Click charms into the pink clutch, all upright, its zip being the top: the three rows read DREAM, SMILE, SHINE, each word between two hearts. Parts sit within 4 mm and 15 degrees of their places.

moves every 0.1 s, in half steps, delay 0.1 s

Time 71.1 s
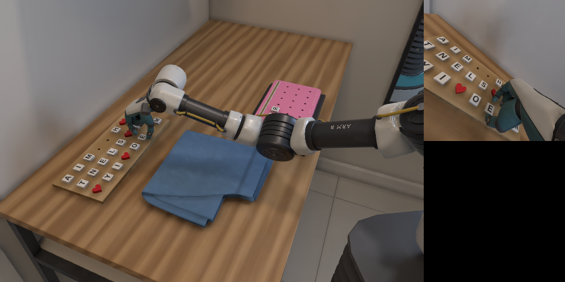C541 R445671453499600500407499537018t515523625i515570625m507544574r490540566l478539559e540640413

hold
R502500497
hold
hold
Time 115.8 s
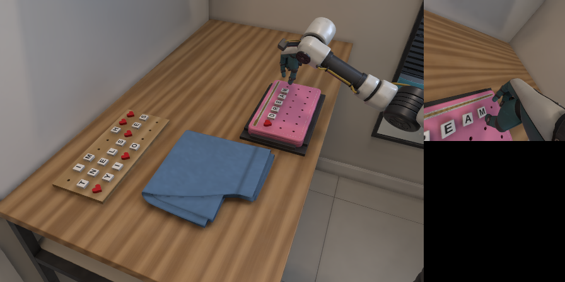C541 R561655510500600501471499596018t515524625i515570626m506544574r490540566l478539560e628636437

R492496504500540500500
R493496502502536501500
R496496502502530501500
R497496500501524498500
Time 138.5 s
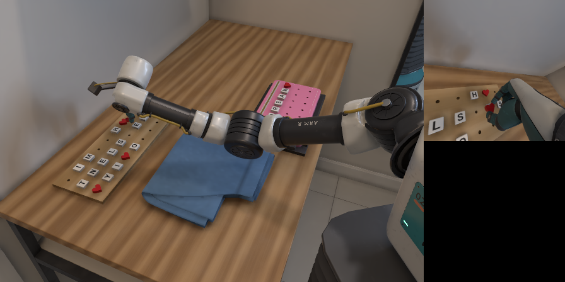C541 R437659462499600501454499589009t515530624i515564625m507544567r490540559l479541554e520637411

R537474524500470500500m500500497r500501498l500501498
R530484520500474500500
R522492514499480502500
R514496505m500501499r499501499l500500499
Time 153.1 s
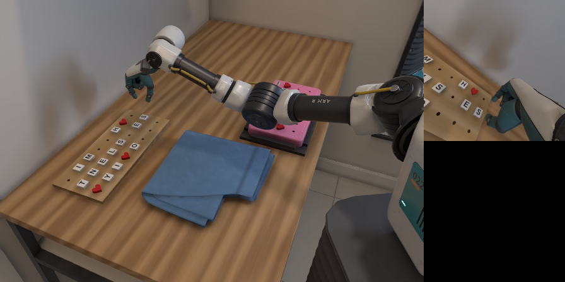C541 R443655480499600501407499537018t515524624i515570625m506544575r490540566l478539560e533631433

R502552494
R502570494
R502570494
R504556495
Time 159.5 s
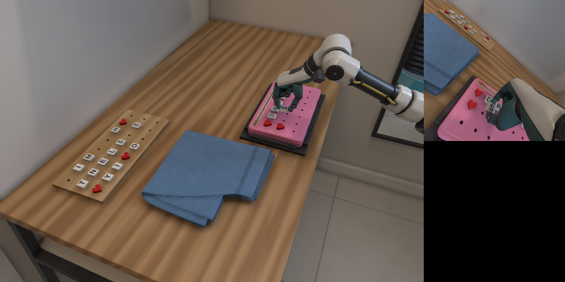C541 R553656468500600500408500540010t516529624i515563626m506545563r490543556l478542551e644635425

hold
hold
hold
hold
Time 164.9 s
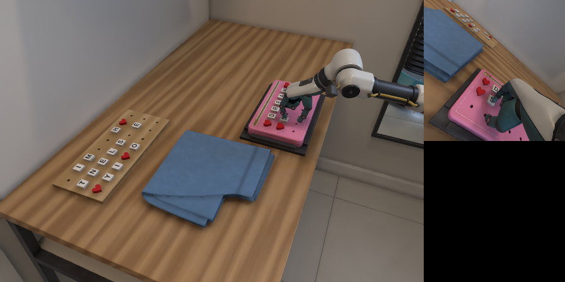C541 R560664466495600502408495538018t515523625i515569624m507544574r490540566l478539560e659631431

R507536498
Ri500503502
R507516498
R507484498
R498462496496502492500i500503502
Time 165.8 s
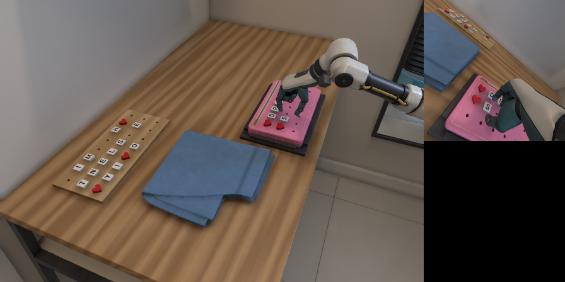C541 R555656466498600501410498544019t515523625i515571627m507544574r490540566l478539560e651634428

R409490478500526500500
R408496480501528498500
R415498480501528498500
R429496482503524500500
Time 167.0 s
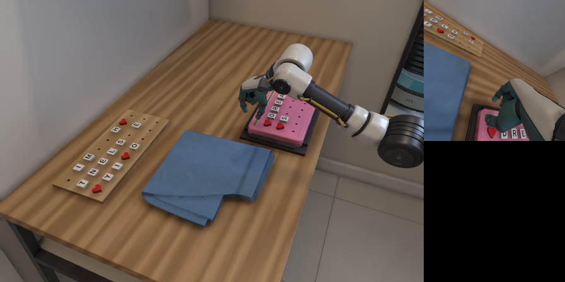C541 R527655460500600501426499567019t515523625i515570626m507544574r490540566l478539560e609633401

R501498498 B512493509
B519490513
B525486517
B531483521
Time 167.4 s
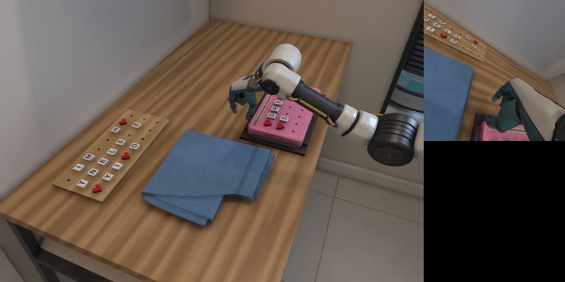C541 R515655459500600501424499565019t515523625i515570626m507544574r490540566l478539560e598633403

B535481525
B539480528
B543478531
B546476533
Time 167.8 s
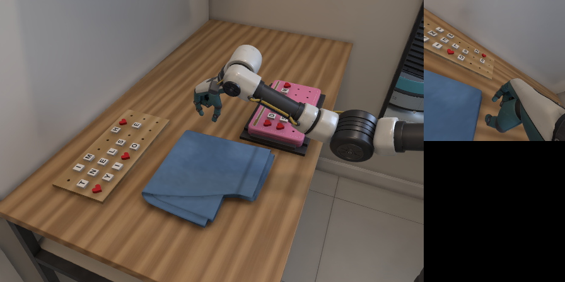C541 R491655456500600501419499559019t515523625i515570626m507544574r490540566l478539560e582633405

B547475533
B548475534
B547476533
B545476532
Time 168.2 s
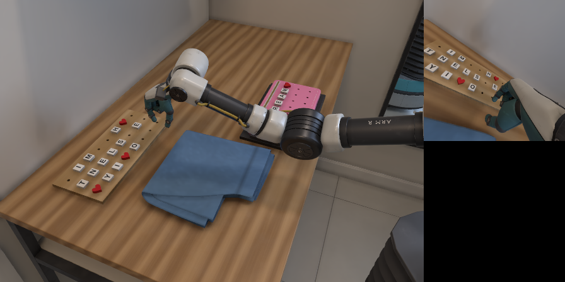C541 R457655448500600501414499551019t515523625i515570626m507544574r490540566l478539560e553633407

B543477531
B540479529
B536481526
B532483522
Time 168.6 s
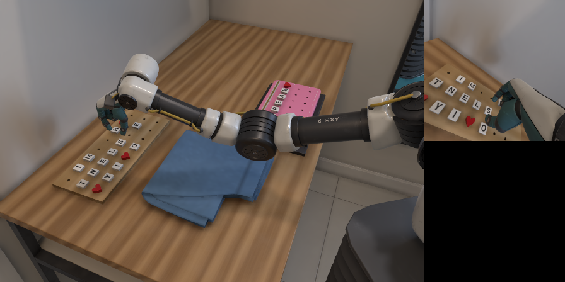C541 R428655438500600501410499543019t515523625i515570626m507544574r490540566l478539560e527633406

B526486518
B520489514
B514492510
B507496506
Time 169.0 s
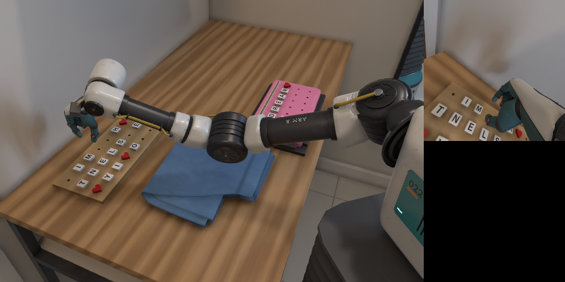C541 R412655432500600501408499538019t515523625i515570626m507544574r490540566l478539560e510633404

hold
hold
hold
hold
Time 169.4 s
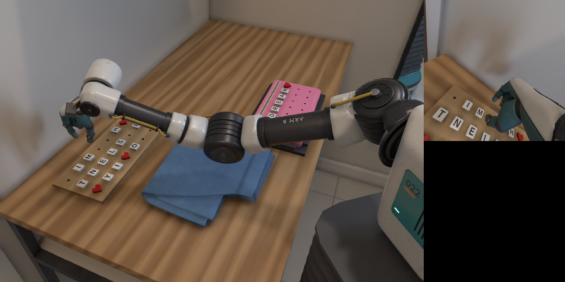C541 R411654431499600501407499538019t515523625i515570626m507544574r490540566l478539560e507633404

hold
hold
hold
hold
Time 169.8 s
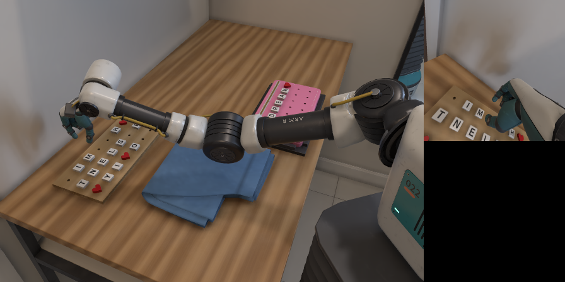C541 R410655431500600501407499538019t515523625i515570626m507544574r490540566l478539560e507633404

hold
hold
R503516500
R502534501
R503548502
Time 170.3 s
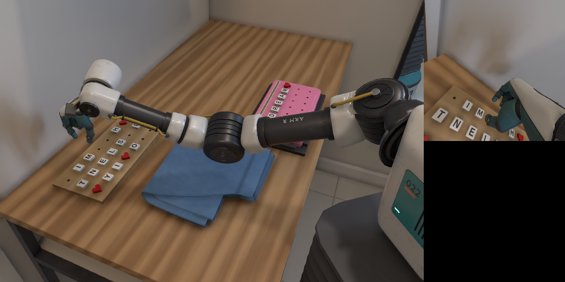C541 R410657431500600501407499538019t515523625i515570626m507544574r490540566l478539560e508634404

R503546502
R504548501
R503544500
R504538498
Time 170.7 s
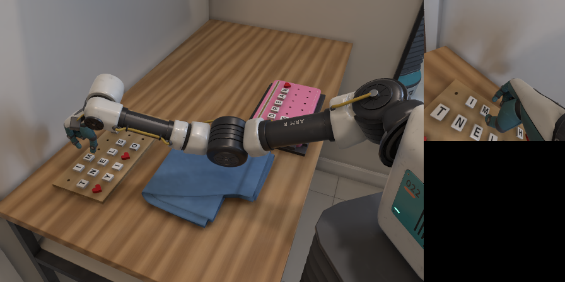C541 R410666431500600501407499538019t515523625i515570626m507544574r490540566l478539560e509637404

R504528498
R503514500
R503506500
hold
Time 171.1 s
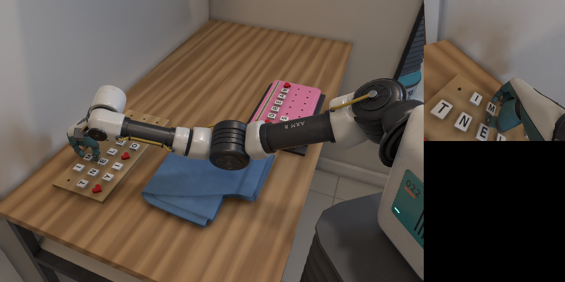C541 R410673431499600501407499538019t515523625i515570626m507544574r490540566l478539560e510639404

hold
Rt500506500i500494500
R503498500
Ri500493500
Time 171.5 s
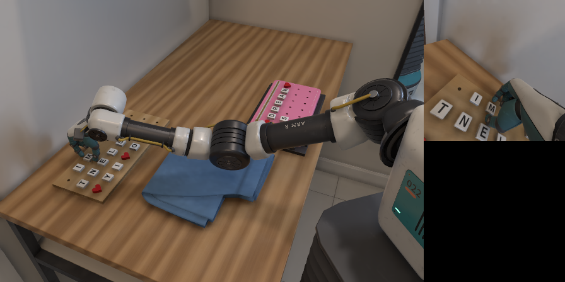C541 R410673431499600501407499538018t515523625i515569626m507544574r490540566l478539560e510639404

Rt500507500i500493500
Ri500493500
R504498498t501504499i501495499
Rt501508497i502491497m500500498r500500498l501501498
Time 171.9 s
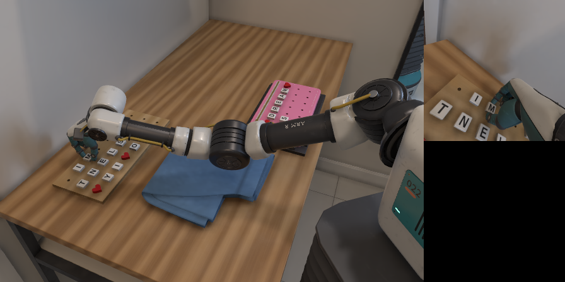C541 R410673431499600501407499538011t515528626i515563627m507544574r490540566l478539560e510639404

R506496499t501510497i502490496m500500497r500500497
R504488498t501512497i502489497m500500497l501501497
R504478498i501489497m500500497r500500497
R503462500m500500497r500500497l501500498
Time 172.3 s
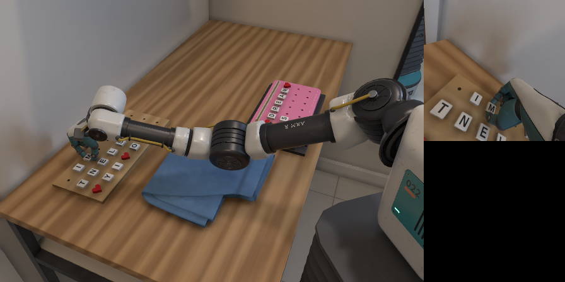C541 R410673431500600501407499538010t515528625i516562626m507544572r490540564l479540558e510639404

R504452501m500500497r500500497l500500498
R510444503499494502500
R520442507499488502500m500500497r500500497l500500498
R531446515500482500500
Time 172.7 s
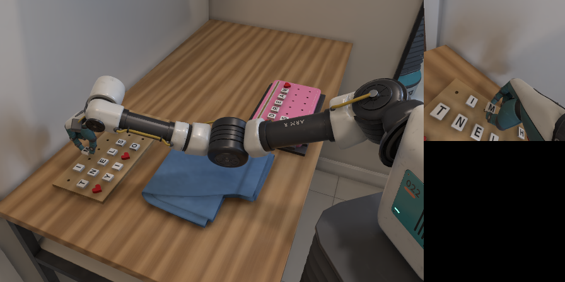C541 R411664432499600500407499535010t515528625i515562626m507544568r490540560l479540555e510637407

R540454520500478500500m500500497r500501497l500501498
R548466523500472500500
R551474525500468500500m500500497r500501498l500501498
R553484526500466500500
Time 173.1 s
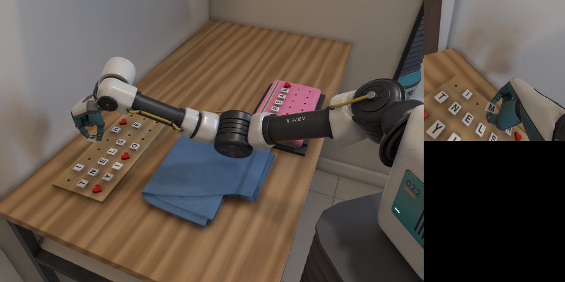C541 R417657435499600501403499523010t515528625i515562626m507544565r490541558l478541553e515638415

R551492525498466499500
R549496524498468499500m500501499r500501499l500501499
R543494522500472500500
R535496516500478500500
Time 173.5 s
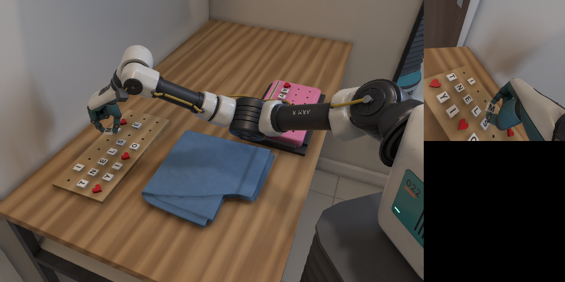C541 R427655440499600500400499500010t515528625i515562626m507545563r490541556l478541551e525638430

R526496512500484500500
R516496505
hold
hold
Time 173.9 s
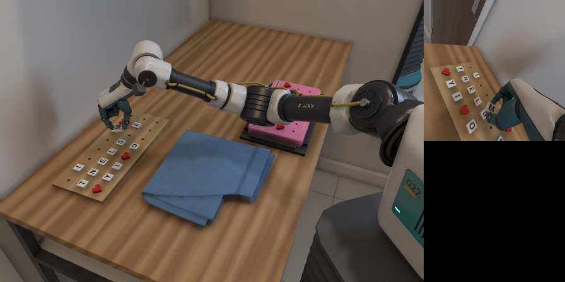C541 R432655443499600501401499489011t515528625i515562626m507545562r490542556l478542551e531635439

hold
B499500499
R503496500 B495504492
B487511480
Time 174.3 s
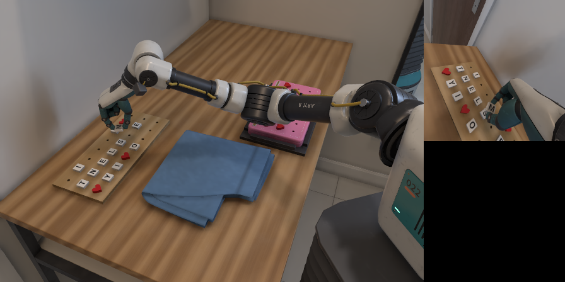C541 R433656444499600500401499489011t515528625i515562626m507545562r490542556l478542551e533634439

R508492499499500502500 B477519465
B468527452
B461533441
B457537433
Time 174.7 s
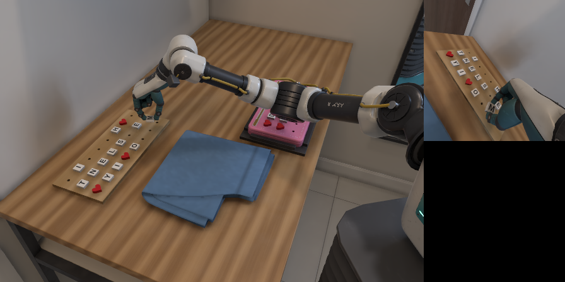C541 R464655459499600500400499503010t515528625i515562626m507545562r490542556l478542551e563634442

B454540427
B453541425
B454540428
B458537433
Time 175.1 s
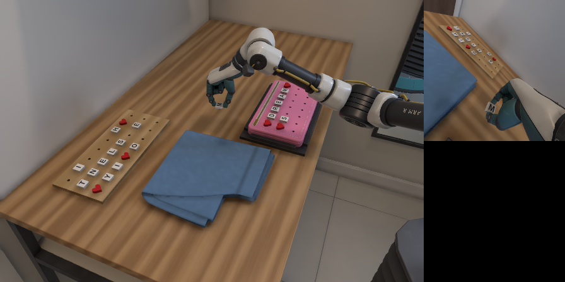C541 R510655473499600500402499522010t515528625i515562626m507545562r490542556l478542551e597634437

B462533440
B469527451
B477520464
B486511478
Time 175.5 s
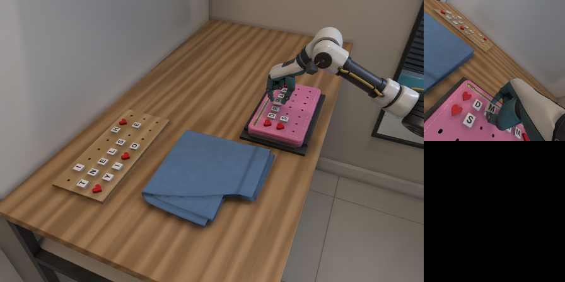C541 R555654477498600501408498539010t515528625i515562626m507545562r490542556l478542551e639634425

hold
hold
hold
hold
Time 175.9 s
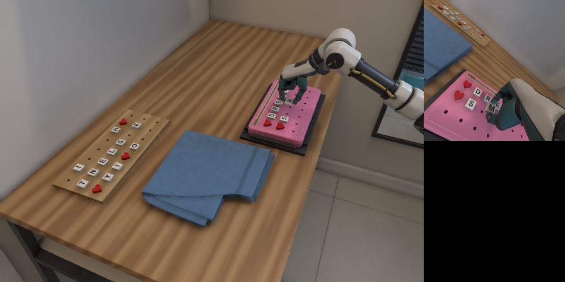C541 R558656478499600500408499540010t515528625i515562626m507545562r490542556l478542551e641634424

R503490492
hold
hold
hold
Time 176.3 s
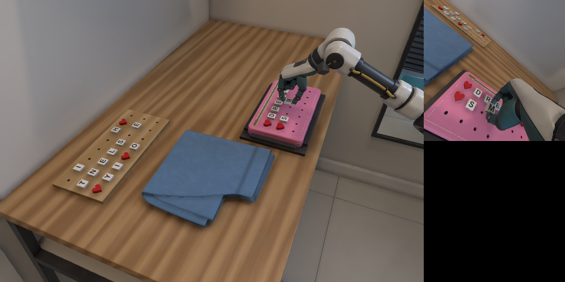C541 R558655477499600501408499540010t515528625i515562626m507545562r490542556l478542551e642634424

R502522497
R506542495502498501500
R506540495
R505520496
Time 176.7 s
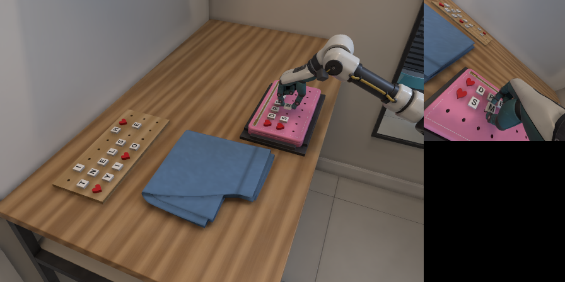C541 R558661477499600501408498539010t515528625i515562626m507545562r490542556l478542551e644636423

R502506497
hold
R500498497
hold
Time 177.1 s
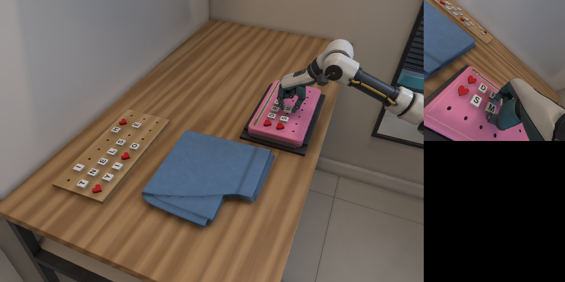C541 R558663477498600501408498539010t515528625i515562626m507545562r490542556l478542551e645637423

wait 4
R501494498
hold
hold
hold
R502498497
R502500497
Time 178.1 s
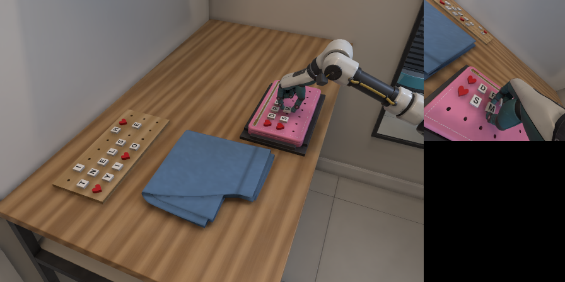C541 R558663477498600501408498539010t515528625i515562626m507545562r490542556l478542551e644637423

R502502497
R501504498t500511498i502488497r499501500
R501506498
R502506497
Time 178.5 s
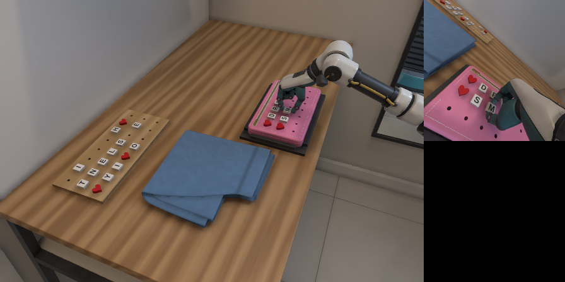C541 R558664477498600501408498539010t515528625i515562626m507545562r490542556l478542551e644637423

hold
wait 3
Rt500508498i501491498
Rt500503499i500497499
Rt500499500i500501500
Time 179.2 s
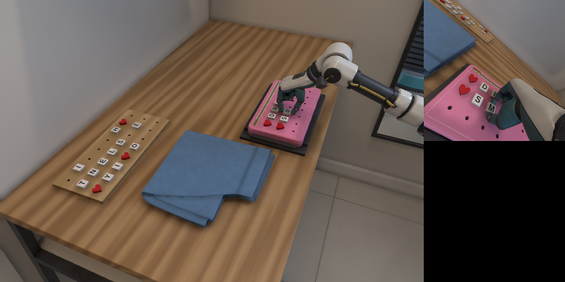C541 R558665477498600501408498539011t515528625i515562626m507545562r490543556l478542551e645637423

Rt500497500i500503500
Rt500495500i500505500
Rt500493500i499509499m500499505r500498504l501498503
Rt501496499i500506499m500499504r500499504l500499503
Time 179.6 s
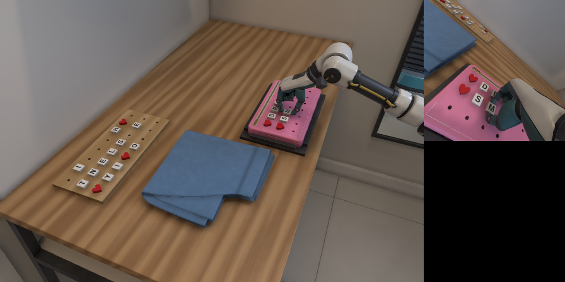C541 R558665477498600501408498539016t514524625i515566626m507545563r490543556l478542551e645637423

Rm499500506r500498507l501498505
Rt501501499m499500506l500499503
Rt500502500m500500504r500500504
R500492497i499504500m500500502r500500502l500500502
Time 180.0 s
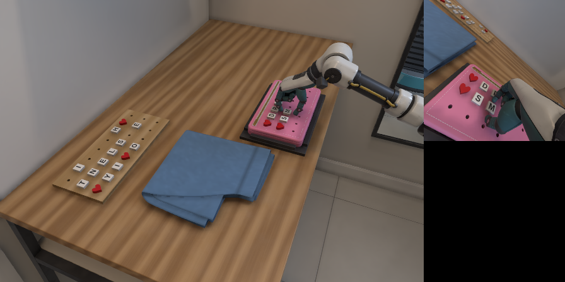C541 R558665477499600501408498539019t515522624i516568625m506544570r490540563l478540556e645637423

R500482497m500500502r500500502
R502470497i499505500
R516470495500500500500i499505501m500500502r500500501l501500502
R532480491i500499500m500500502r500500501
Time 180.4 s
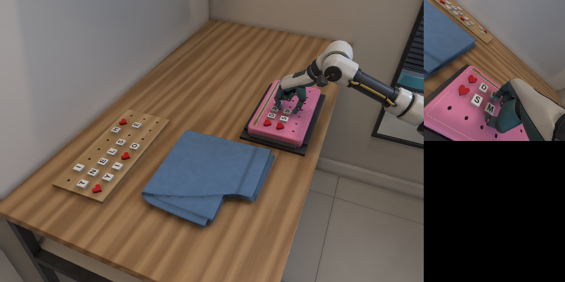C541 R558663477498600501408498539019t515523624i515571625m506544572r490540565l478540558e645637423

R535492489
R530498490498500499500i500497500l500499501
R516500492
R506500495
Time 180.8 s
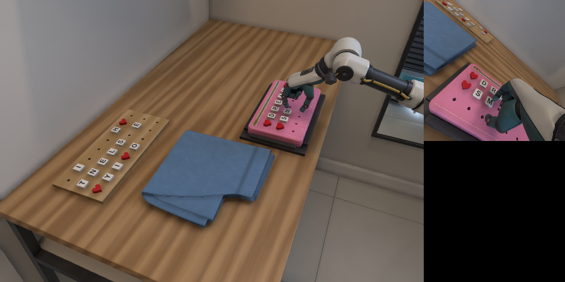C541 R564661476499600501408499539019t515523624i515571625m506544574r490540566l479539559e655631427

Ri500499500
R502496497
hold
R502502497
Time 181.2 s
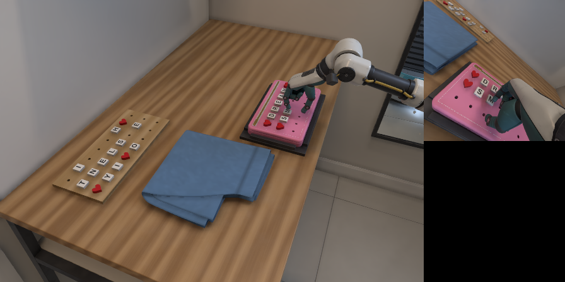C541 R564662475499600500408499539019t515523624i515570625m506544574r490540566l478539560e656630427

R502518497
R502530497
R502532497
R505536496
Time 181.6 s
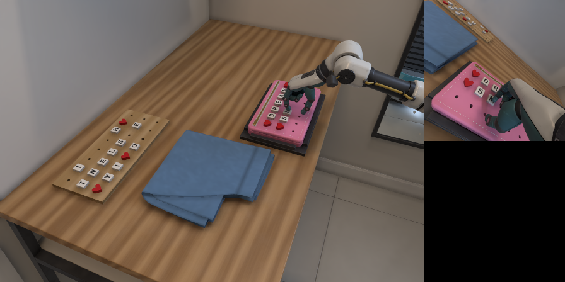C541 R564663476498600501408498539018t515523624i515569625m506544574r490540566l478539560e656630427

R504536498
hold
Ri501502502
Ri500503502
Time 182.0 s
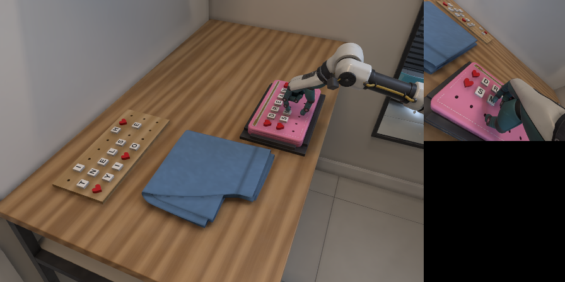C541 R564664476496600502408495539018t515523624i515568624m506544574r490540566l478539560e656631426

R506528495
R506500495i500504502
R504470495i500504502
R488454493498504493500
R468448489500506497500i500499500
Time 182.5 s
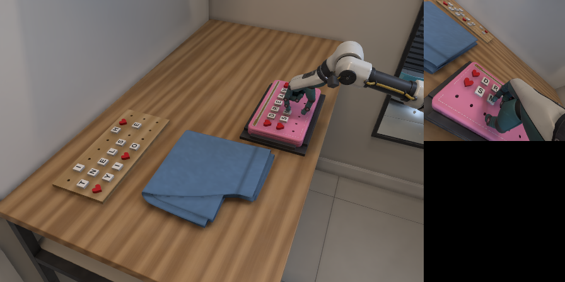C541 R564661476498600500408498540020t515523624i515572626m506544574r490540566l478539560e655630427

R447462481500508500500i500498499
R431476479500512500500
R415486477501514498500
R403494476501516498500
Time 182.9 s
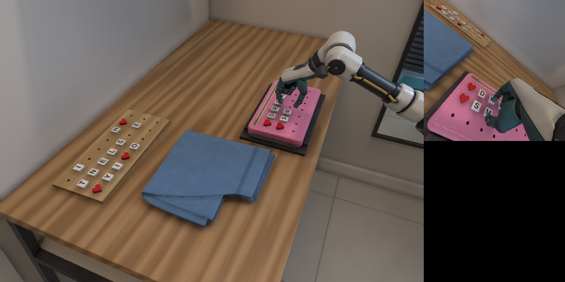C541 R555655474498600500410499544019t515523624i515570626m506544574r490540566l478539560e640637422

R399496475503516500500
R402496475502516501500
R411496477502516501500
R419496478503514500500
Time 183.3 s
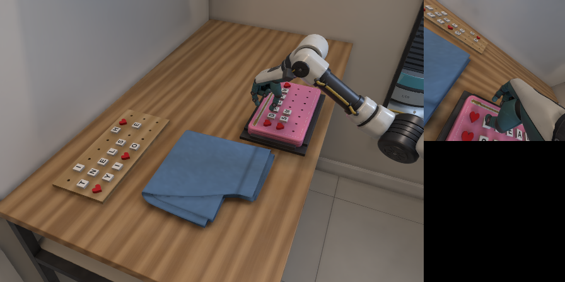C541 R536655469499600500416499554019t515523624i515570626m506544574r490540566l478539560e613639410

R437498484503512500500
R455496487
R476496492502504501500
hold
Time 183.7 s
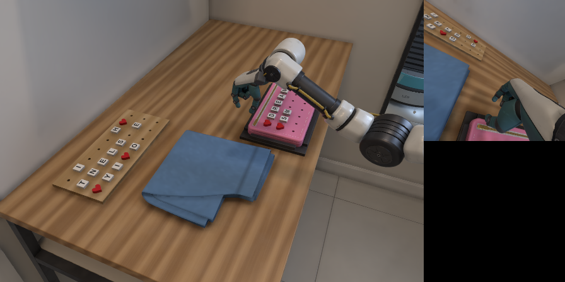C541 R522655466499600500420499560019t515523624i515570626m506544574r490540566l478539560e599633402

hold
hold
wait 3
R503498500
hold
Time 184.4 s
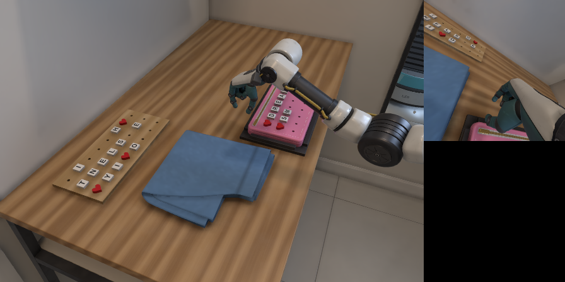C541 R521655466499600501420499561019t515523624i515570626m506544574r490540566l478539560e598632401

hold
hold
hold
B504501503
B511502509
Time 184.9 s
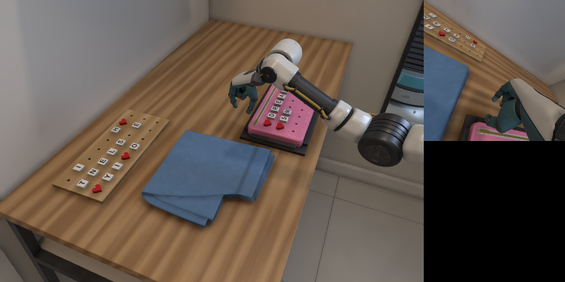C541 R521655466499600501420499561019t515523624i515570626m506544574r490540566l478539560e598632401

B519503515
B527505520
B533507525
B538508529
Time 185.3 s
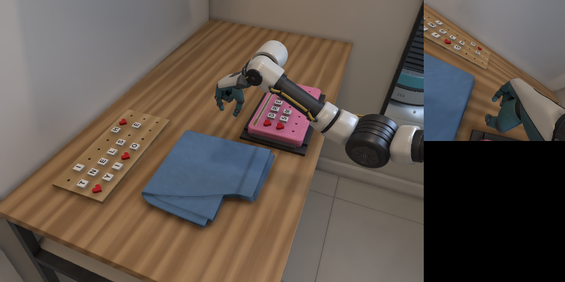C541 R507655461499600501418498557019t515523624i515570626m506544574r490540566l478539560e586632399

B541508532
B543509533
B543509533
B542509533
